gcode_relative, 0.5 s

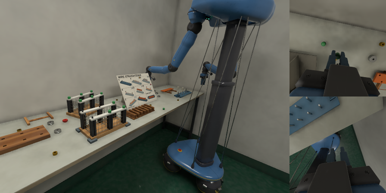R 319 -215 164, 1 0 -100, 25 -97 1, 19. L 538 428 75, 14 8 -99, 50 -86 0, 17. Base. Camera -903 969 439, 89 -33 -30, -33 -94 7

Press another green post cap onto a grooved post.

T2 G91 G1 X-77.9 Y-47.4 Z72.8 A0.0 B0.0 C0.0 S0.0
